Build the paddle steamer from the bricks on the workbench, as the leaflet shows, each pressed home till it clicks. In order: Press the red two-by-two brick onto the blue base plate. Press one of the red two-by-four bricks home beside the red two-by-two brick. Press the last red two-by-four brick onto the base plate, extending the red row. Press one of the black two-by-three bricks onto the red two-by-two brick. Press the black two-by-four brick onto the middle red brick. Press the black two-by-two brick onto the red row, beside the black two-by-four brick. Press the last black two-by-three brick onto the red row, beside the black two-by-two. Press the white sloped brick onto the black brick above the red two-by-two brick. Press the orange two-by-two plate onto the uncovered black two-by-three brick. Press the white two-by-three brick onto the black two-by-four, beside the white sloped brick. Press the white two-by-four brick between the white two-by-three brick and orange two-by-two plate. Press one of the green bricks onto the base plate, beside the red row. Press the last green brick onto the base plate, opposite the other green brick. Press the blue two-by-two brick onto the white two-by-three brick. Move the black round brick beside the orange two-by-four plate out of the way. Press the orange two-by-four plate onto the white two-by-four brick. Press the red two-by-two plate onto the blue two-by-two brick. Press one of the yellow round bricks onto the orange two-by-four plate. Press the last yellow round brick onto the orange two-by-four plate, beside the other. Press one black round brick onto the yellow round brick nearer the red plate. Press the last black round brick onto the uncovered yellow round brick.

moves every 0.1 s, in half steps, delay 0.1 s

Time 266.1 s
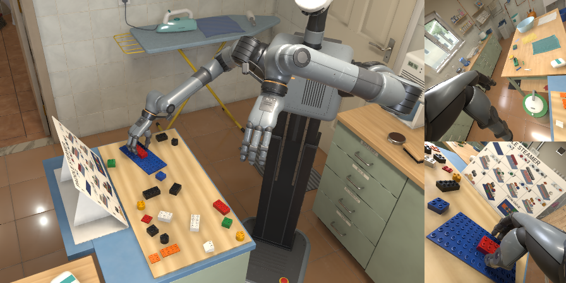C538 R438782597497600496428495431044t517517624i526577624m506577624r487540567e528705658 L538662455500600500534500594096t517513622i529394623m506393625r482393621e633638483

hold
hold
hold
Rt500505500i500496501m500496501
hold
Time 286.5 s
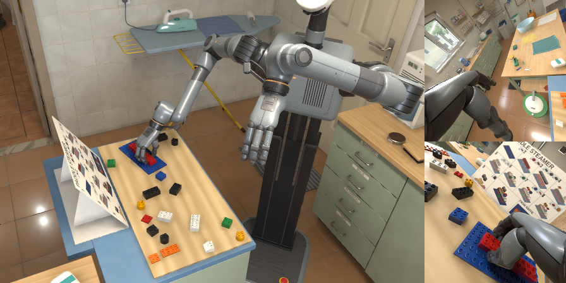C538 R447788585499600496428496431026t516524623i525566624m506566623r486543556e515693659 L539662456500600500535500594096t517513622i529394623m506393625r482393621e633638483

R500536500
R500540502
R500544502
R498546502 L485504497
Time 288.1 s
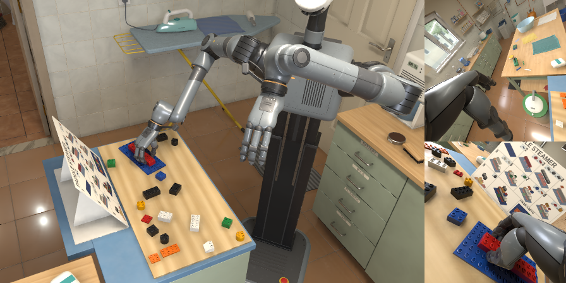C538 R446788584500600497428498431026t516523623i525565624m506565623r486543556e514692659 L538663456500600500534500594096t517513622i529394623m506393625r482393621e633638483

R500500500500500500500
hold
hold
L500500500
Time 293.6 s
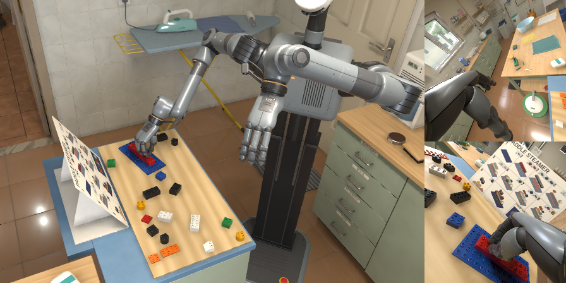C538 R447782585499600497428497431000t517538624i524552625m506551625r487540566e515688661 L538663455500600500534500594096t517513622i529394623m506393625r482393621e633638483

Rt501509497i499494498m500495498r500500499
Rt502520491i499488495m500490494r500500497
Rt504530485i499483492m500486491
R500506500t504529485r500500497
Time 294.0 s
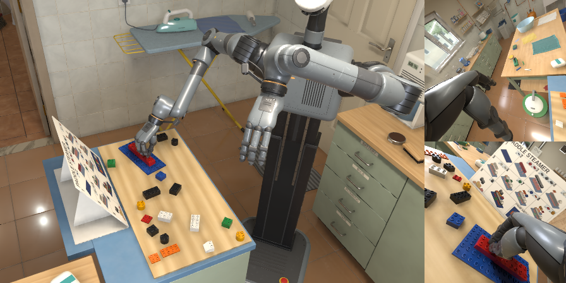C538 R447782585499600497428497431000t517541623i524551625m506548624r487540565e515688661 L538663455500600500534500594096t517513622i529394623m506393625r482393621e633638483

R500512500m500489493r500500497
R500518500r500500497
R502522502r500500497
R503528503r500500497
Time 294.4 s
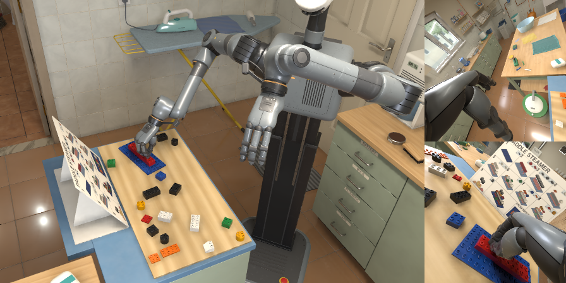C538 R447783585499600496428497431000t516544622i524551624m506547622r487540561e515689660 L538662456500600500534500594096t517513622i529394623m506393625r482393621e633638483

R503534503
R502540502r500501498 L493502497
R502544502
Rr500501499
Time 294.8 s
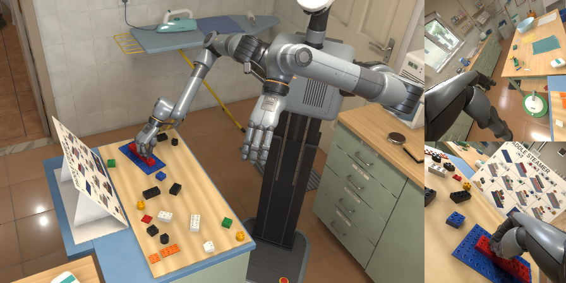C538 R447784584498600496428495431000t515543622i524548623m506547622r487541558e515691660 L539662456500600500535500594096t517513622i529394623m506393625r482393621e633638483

R505544505r500501499
Rr500501499
Rr500501499
hold
R506536507
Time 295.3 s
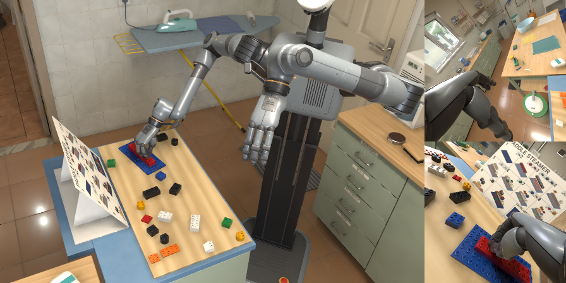C538 R446784584498600495428495431000t515542622i523547622m506547622r486542557e514691660 L539662456500600500535500594096t517513622i529394623m506393625r482393621e633638483

R506526507
R505516505
R505508505
R503498505 L494500499
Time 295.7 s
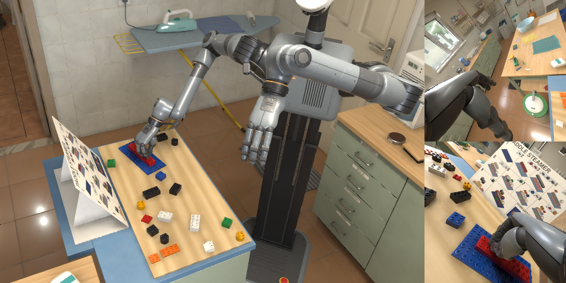C538 R447784584499600496428496431000t515543622i524549623m506547622r486543556e514690660 L538663455500600500534500594096t517513622i529394623m506393625r482393621e633638483

R503490503
R500488500
hold
R502498500
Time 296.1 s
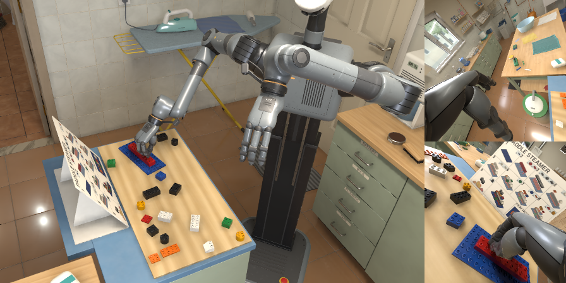C538 R447782585499600497428497431000t516544622i524550624m506547622r486543556e515688661 L538662455500600500534500594096t517513622i529394623m506393625r482393621e633638483

hold
Rt505526487
R503500495500504500500t504518491i499491495m500496496r500500501
R508500488500510500500t502497499i501509500m500512501r500499505
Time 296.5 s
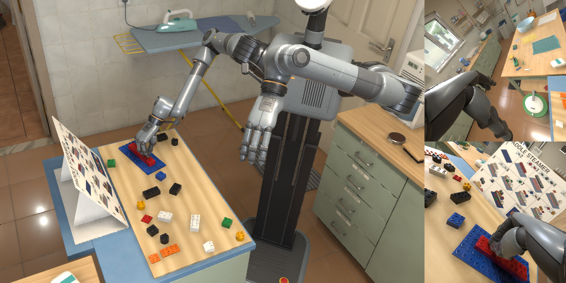C538 R447782585499600497428498431000t516544622i524551624m506547622r486543556e515688661 L538662455500600500534500594096t517513622i529394623m506393625r482393621e633638483

R520500477500518500500t501474502i502523501m500529502r500498507
R529500465502528500500t500469503i502523501r500499506
R536498457502534500500t499473502m500519501r500499505
R537498455500536500500i501512499m500511500r500499504
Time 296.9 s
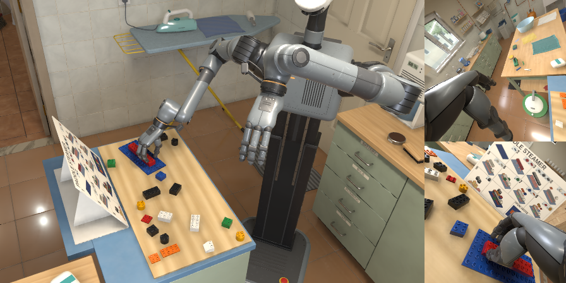C538 R452782579499600498417498444036t517521624i526572625m506573624r487541563e522698660 L538662456500600500534500594096t517513622i529394623m506393625r482393621e632638483

R537500453500536500500
R535500453502536500500 L502500500
R535500453502536500500
R535500455502534500500
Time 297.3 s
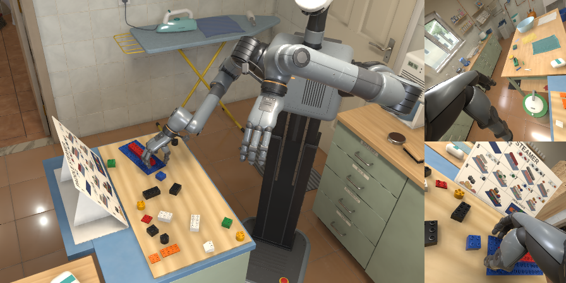C538 R460782570499600498405498469052t516513624i527581624m506581624r487540567e534714652 L538662455500600500534500594096t517513622i529394623m506393625r482393621e633638483

R537498455502536500500e525552447 L498500500
R537498455502536500500
R535500455502536500500
R535502455502536500500e510540443
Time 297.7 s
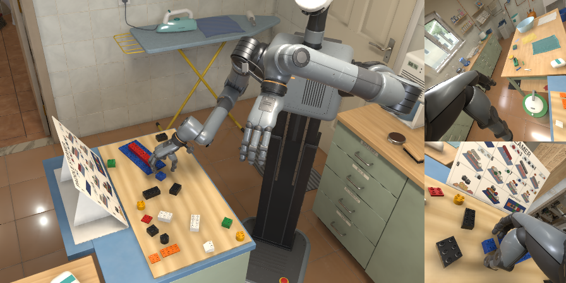C538 R467782560499600499400499495052t516513624i527581624m506581624r487540567e540726640 L538662455500600500534500594096t517513622i529394623m506393625r482393621e632638483

R537502455502536500500e493532448
R538500457502536500500e483528451
R534500458500534498500e480526449
R532500460500532498500e479522449
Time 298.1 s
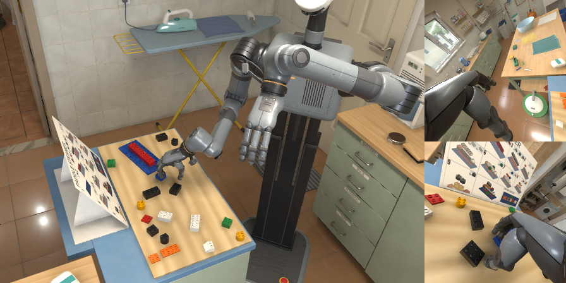C538 R475782551499600500403499522052t516513624i527581624m506581624r487540567e540734628 L538663455500600500534500594096t517513622i529394623m506393625r482393621e632638483

R528500467502526498500e480516457
R520500477502518500500e485510469
R510504488500510500500e492506481
R503508495
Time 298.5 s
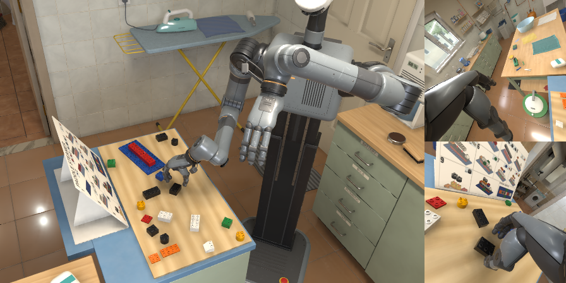C538 R480782544499600500408499539052t516513624i527581624m506581624r487540567e536737620 L538663455500600500534500594096t517513622i529394623m506393625r482393621e632638483

R502508500
hold
hold
hold
Re513504493
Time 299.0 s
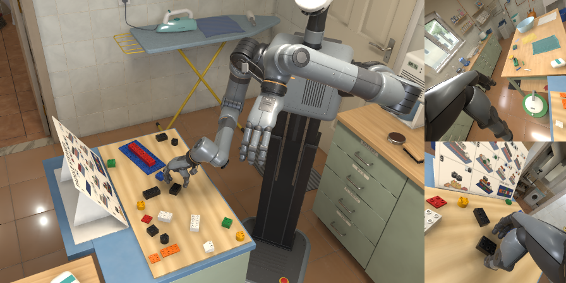C538 R481783544499600500408499540052t516513624i527581624m506581624r487540567e536738619 L538662456500600500534500594096t517513622i529394623m506393625r482393621e632638483

Re535508484
R500500500e548508477
Re548506475 L502500500
hold
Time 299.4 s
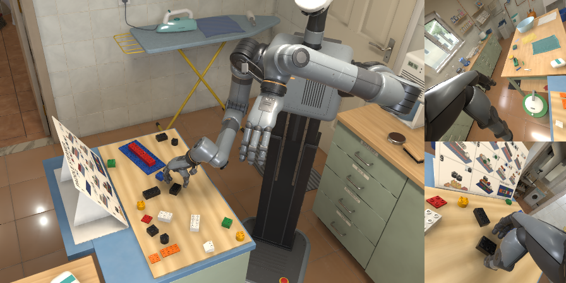C538 R481783544500600500408500540052t516513624i527581624m506581624r487540567e542739616 L538663455500600500534500594096t517513622i529394623m506393625r482393621e632638483

hold
hold
R494508501
R492518502e484498503
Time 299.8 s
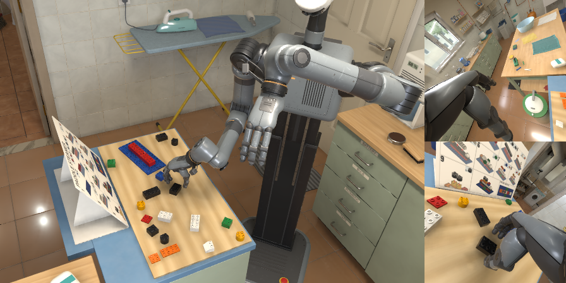C538 R481783544499600500408499540052t516513624i527581624m506581624r487540567e546739614 L538663455500600500534500594096t517513622i529394623m506393625r482393621e632638483

R492526500e470496511
R492530500500500498500e464496514
R494524501e470496511
R498516500e479496509
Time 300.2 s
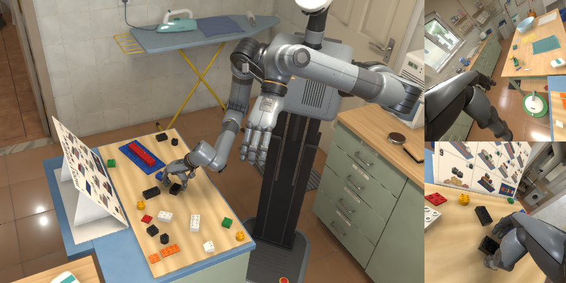C538 R479788544500600500408500540052t516513624i527581624m506581624r487540567e541739616 L538663455500600500534500594096t517513622i529394623m506393625r482393621e633638483

hold
hold
hold
hold
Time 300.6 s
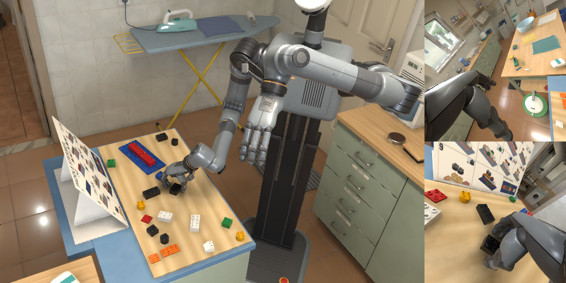C538 R479790544500600500408500540052t516513624i527581624m506581624r487540567e538738617 L538663455500600500534500594096t517513622i529394623m506393625r482393621e633638483

Rt501505500i500497500m500497500
Rt501507500i499495500m500495500
hold
Rt500505500i500495500m500495500
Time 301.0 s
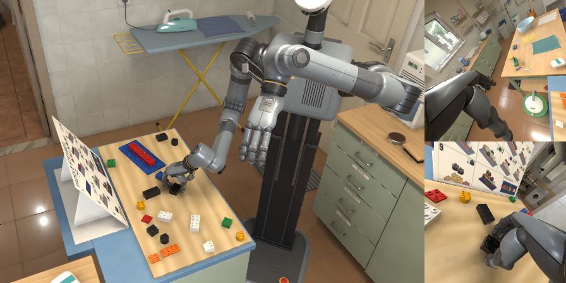C538 R479790544500600500408500540044t517517624i526578624m506578624r487540567e538738617 L538663455500600500534500594096t517513622i529394623m506393625r482393621e633638483

Rt500504500i500496500m500495500
Ri500496500m500495500
Rt500504500i500496500m500495500
Rt500504500i500496500m500495500
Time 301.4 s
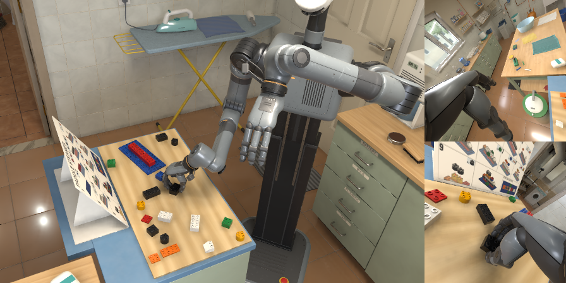C538 R479790544500600500408500540035t517522624i526573624m506572624r487540567e538738617 L538663455500600500534500594096t517513622i529394623m506393625r482393621e633638483

Rt500504500i500496500m500495500
Rt499500500i500496500m500500501
Rm500501500
Rt500508499i500499500m500496499
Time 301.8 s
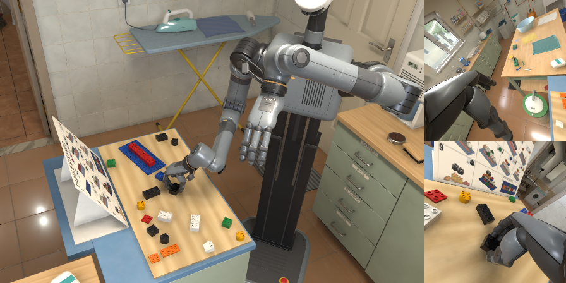C538 R479790544500600500408500540030t517523624i526569624m506569625r487540567e538738617 L538663455500600500534500594096t517513622i529394623m506393625r482393621e633638483

Rt502521494i500494498m500490496r500500498
Rt504532489i499488496m500485494r500500497
Rt504532488i499485496m500484494
Ri499484496m500483494r500500497
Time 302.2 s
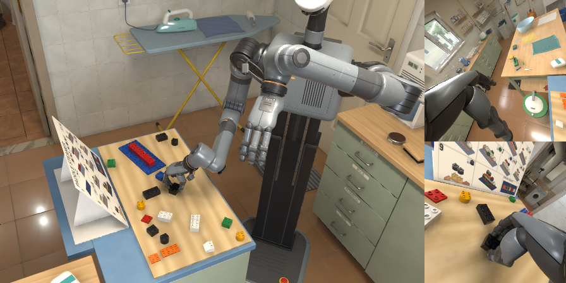C538 R479790544500600500408500540026t517527623i526569624m506569625r487540564e538738617 L538663455500600500534500594096t517513622i529394623m506393625r482393621e633638483

R500492500r500500497e491498504
R500480502m500483493e485498507
R494462510500508500500r500500497e490498502
R485450518500516500500e495500497
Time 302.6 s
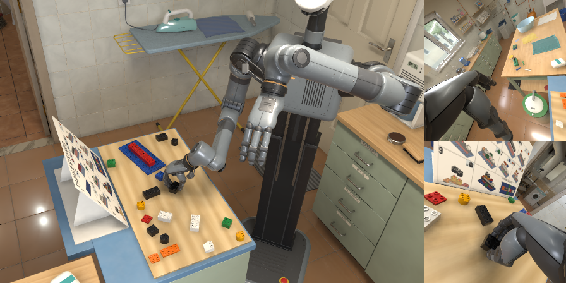C538 R479787545500600500409500540026t517527623i526569624m506569625r487540561e536738618 L538663455500600500534500594096t517513622i529394623m506393625r482393621e633638483

R475454528500526500500e489500494
R469466538502534500500r500501498e490504490
R464480541502538500500
R464494541500540500500
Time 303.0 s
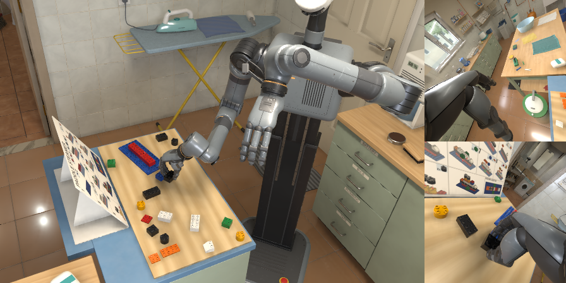C538 R473779551500600500419500559026t517527623i526569624m506568625r487541559e535738617 L538663455500600500534500594096t517513622i529394623m506393625r482393621e633638483

R464500543500540500500r500501499
R464500543502538500500
R464500543502538500500
R464500543500540500500r500501499
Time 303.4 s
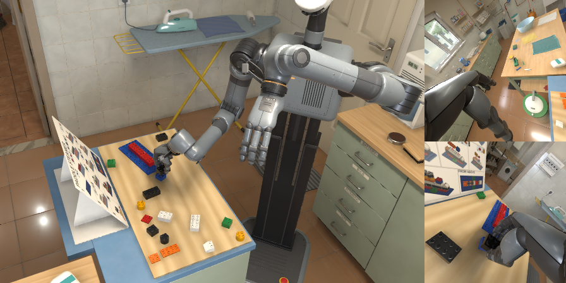C538 R465778561501600500440501580026t517527623i526569624m506568625r487542557e535740612 L538663455500600500534500594096t517513622i529394623m506393625r482393621e633638483

R466500542500540500500e485502481
R464500541500538500500e483502479
R462498541500538502500e492504463
R464498543502538502500e502508444
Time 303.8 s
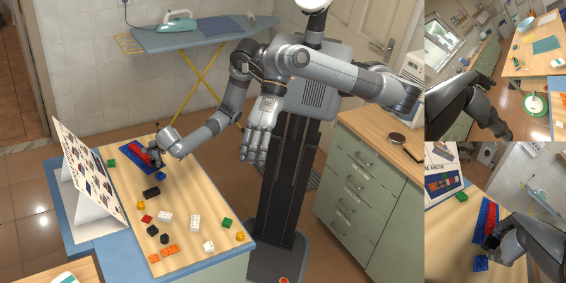C538 R457778570501600499466501594026t517527623i526569624m506568625r486543557e533740607 L538663455500600500534500594096t517513622i529394623m506393625r482393621e633638483

R466500542502538500500e502506434
R466500540500538500500e494504434
R464500541500538502500e484498438
R462500543502540502500e473494443
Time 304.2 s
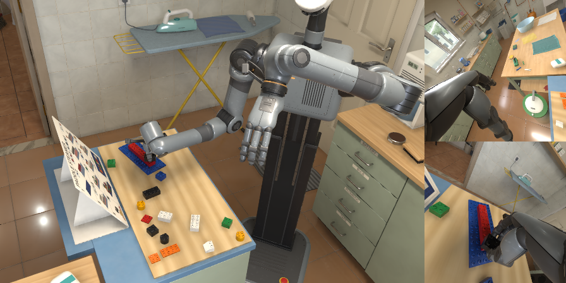C538 R450778579500600498494502600026t517527623i526569624m506568625r486543557e532742595 L538663455500600500534500594096t517513622i529394623m506393625r482393621e633638483

R462500543502540500500e466490448
R464498543500538502500e461488453
R464498543500538502500e456484461
R464498543502538502500e449480466
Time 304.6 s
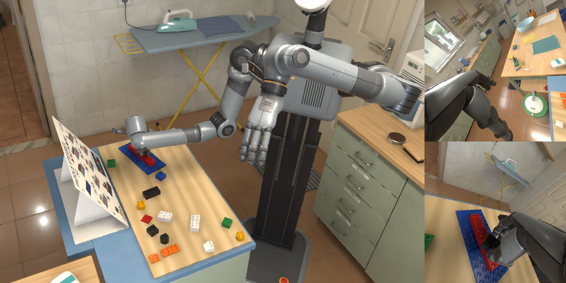C538 R442778588500600498524502597026t517527623i526569624m506568625r486543557e525740583 L538663455500600500534500594096t517513622i529394623m506393625r482393621e633638483

R464498543502538500500e444476469
R464500543500538500500e442472468
R462500543500540502500e438466469
R464498543500540502500e435460475
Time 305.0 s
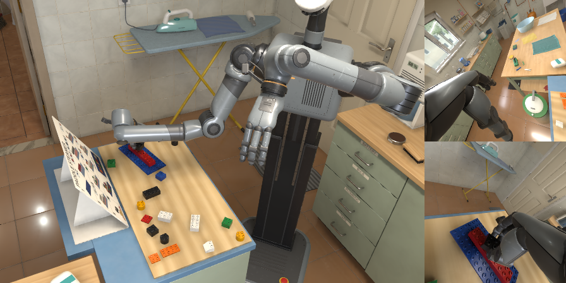C538 R435778597500600498551501586026t517527623i526569624m506568625r486543557e513735576 L538663455500600500534500594096t517513622i529394623m506393625r482393621e633638483

R466498542502536502500e434456488
R470498539502532502500e438458497
R478498529500526500500e453468502
R487498517500516500500e469478501
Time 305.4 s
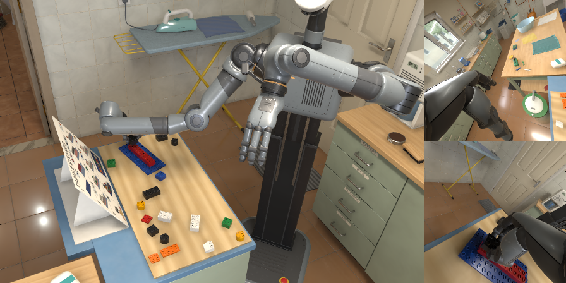C538 R428778606499600499571501570026t517527623i526569624m506568625r486543557e499725573 L538663455500600500534500594096t517513622i529394623m506393625r482393621e633638483

R493498506
R498498500500502502500
hold
hold
